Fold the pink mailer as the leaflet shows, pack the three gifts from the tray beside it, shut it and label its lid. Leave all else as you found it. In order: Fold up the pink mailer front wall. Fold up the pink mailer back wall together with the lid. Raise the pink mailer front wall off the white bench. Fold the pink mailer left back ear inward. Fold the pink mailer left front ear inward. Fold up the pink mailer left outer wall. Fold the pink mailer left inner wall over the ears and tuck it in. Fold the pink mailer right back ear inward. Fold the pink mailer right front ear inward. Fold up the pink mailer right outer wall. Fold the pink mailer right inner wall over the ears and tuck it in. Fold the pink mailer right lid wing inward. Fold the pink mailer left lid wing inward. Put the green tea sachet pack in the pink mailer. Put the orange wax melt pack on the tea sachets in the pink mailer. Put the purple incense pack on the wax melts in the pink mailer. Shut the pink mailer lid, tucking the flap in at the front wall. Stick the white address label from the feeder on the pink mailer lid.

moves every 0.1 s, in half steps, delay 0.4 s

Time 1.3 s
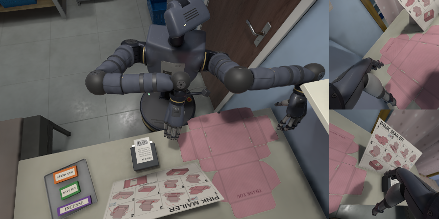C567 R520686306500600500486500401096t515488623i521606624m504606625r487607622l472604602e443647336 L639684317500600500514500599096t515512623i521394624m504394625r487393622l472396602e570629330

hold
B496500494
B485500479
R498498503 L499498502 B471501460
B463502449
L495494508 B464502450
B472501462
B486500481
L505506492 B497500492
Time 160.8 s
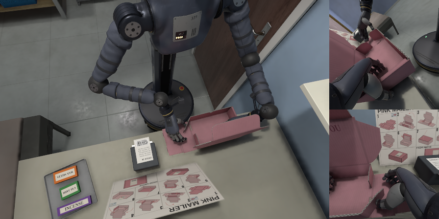C567 R538721307564577494491500400061t513508624i521584625m504585625r487585621l472587609e432687356 L600729319503600499598497519068t516495624i521412625m504413625r487417622l472415609e623686397

R543504511503484499500e522500481
R541506514507476500500t502499501e515492474
R539506518511472502500
R535508523515470503500
R530510527516470501500t501498500
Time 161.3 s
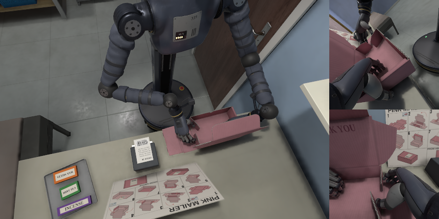C567 R548721308564576497495500400059t515511624i521584625m504585625r487585621l472587609e441691352 L600729319503600499598497519068t516495624i521412625m504413625r487417622l472415609e623686397

R525510528515472503500
R520508525512476503500
R512506518509482504500t500497499
R506506509506492502500
R504504500
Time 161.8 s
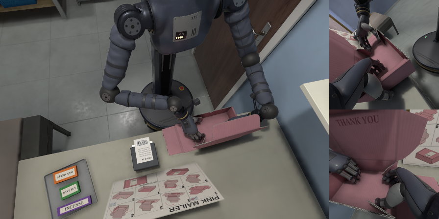C567 R557722316561576522521511403059t516511625i521584625m504585625r487585621l472587609e443686343 L600729319503600499598497519068t516495624i521412625m504413625r487417622l472415609e623686397

Rt500495500
Rt500494500
hold
Rt500494500
Rt500493500
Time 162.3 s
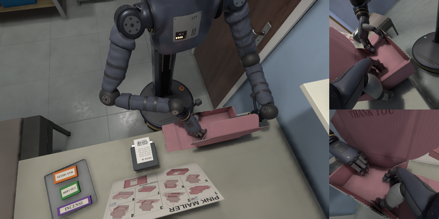C567 R559723320557575533531517407058t516511624i521584625m504584625r487585621l472587609e444685340 L600729319503600500598497518068t515495624i522412625m505412625r487417622l472415609e623686397

Rt499493500
hold
R497500491497506501500t499492500m499500500
R490498482493516500500
R481496471488524497500
R473494464483530496500t500498500i500499500
R467494462482534498500t501507500i500497500m501499500e487518539
R462494466484536499500t501513500i500495500m501497500e488516537
R453498470490532501500t501515499i500494500m500496500
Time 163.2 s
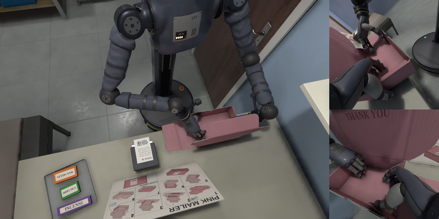C567 R557722316561576523522512403064t515505624i521584625m503584625r487585621l472587609e443687344 L600729319503600500598497518068t515495624i522412625m504412625r487417622l472415609e623686397

R441500474496528500500i500497500m500498500
R425494476498516499500t500497501i500505501m500505500r500505501l500504499
R416490479497506501500t499480502i500516502m500516501r500511501l500510497
R423492493494500506500t499473500i500523500m500521500r500515500l500514495e428454508
R440498512488498511500t500478498i500515499m500516500r500512499
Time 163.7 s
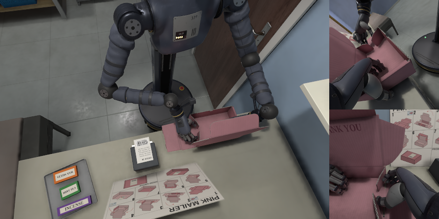C567 R545720308564577496493500400045t516519624i521578625m504581625r487585621l472587609e437690354 L600729319503600500598497518068t515495624i522412625m504412625r487417622l472415609e623686397

R464508529479496515500i500509498m500508499r500509499l500506497
R485518542473496520500
R495522549470496524500
R497522548469496523500
R496524550470496521500
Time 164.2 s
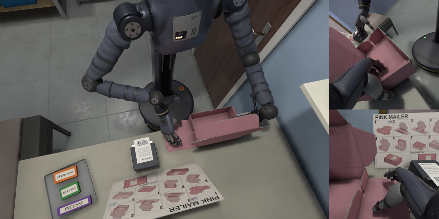C567 R526719310558580485493487401096t515490624i521602625m504604625r487604622l472602603e421681359 L600729319503600500598497518068t515495624i522412625m504412625r487417622l472415609e623686397

R498526551470496521500e506518542
R498526551470496521500e508516539
R498524551470496521500e508516539
R495524552469496523500
R496524550469496523500
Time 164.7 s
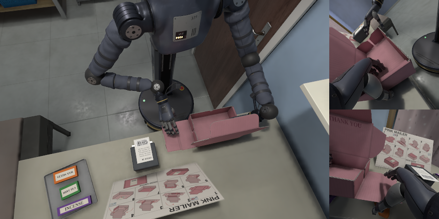C567 R523725323543583465501461408096t515489624i521603625m504604625r487605621l472603603e423687371 L600729319503600500598497518068t515495624i522412625m504412625r487417622l472415609e623686397

R497528548472496522500
R500532545472496522500
R501546536476496518500
R503562525482498512500
R506578506491498506500
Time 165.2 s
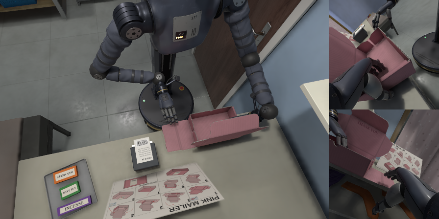C567 R521731336528577443514437423096t515489624i521603625m504604625r487605621l472603603e425691382 L600729319503600500598497518068t515495624i522412625m504412625r487417622l472415609e623686397

R511582486e537520491
R513554468
R512522460
R510504459
R510496462
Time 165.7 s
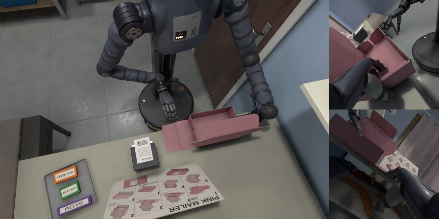C567 R522749340523570432522429434096t515489623i521603625m504604625r487605621l472603603e433696385 L600729319503600500598497518068t515495624i522412625m504412625r487417622l472415609e623686397

R507484474
R505474489
R503470495
R502468497m500502500
R500468496
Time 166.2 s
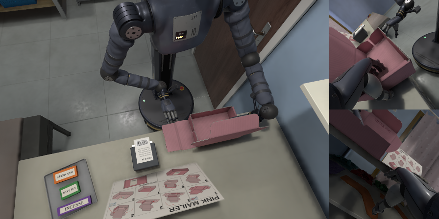C567 R524747333523571433522429433096t515489623i521603625m504603625r487605621l472603603e435697381 L600729319503600499598497518068t515495624i521412625m504412625r487417622l472415609e623686397

R502468494m500504500
R504464491m500504499
R506460490
R512458493m500504499
R521456497e505504496
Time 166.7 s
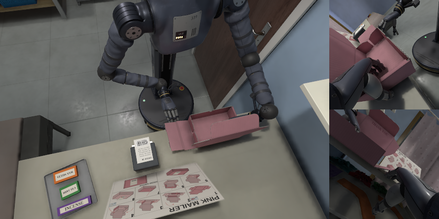C567 R524738332523571433522429433096t515489623i521603625m504603626r487605621l472603603e432695381 L600729319503600499598497518068t515495624i521412625m504412625r487417622l472415609e623686397

R529458500502500501500i500503499e512506496
R529460500505498503500m500499500e510506495
R520462494515490507500i500505498m500498500
R512464489524484511500
R506462483530480512500i501505498
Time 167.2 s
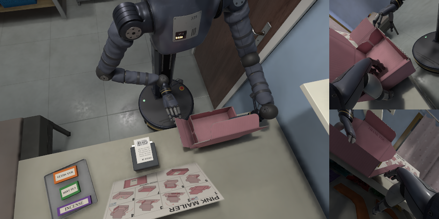C567 R527728332522571433522430433096t515489623i521601626m504607625r487605621l472603603e432695381 L600729319503600499598497518068t515495624i521412625m504412625r487417622l472415609e623686397

R506462483532480513500
R509460479529480514500i502507498
R512460477526478515500e501480429
R513466480523482512500i501506498e506482432
R511478483518488509500
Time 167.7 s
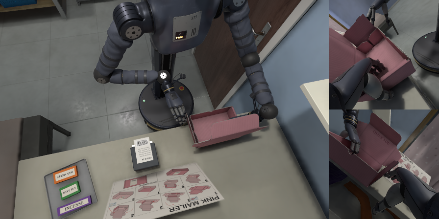C567 R530718331523585453538448424096t515489623i520601626m504605625r487605621l472603603e429692373 L600729319503600499598497518068t515495624i521412625m504412625r487417622l472415609e623686397

R506490490510492506500
R503498495
R502502497500500500500i501501500
Ri501500500
Ri501499500
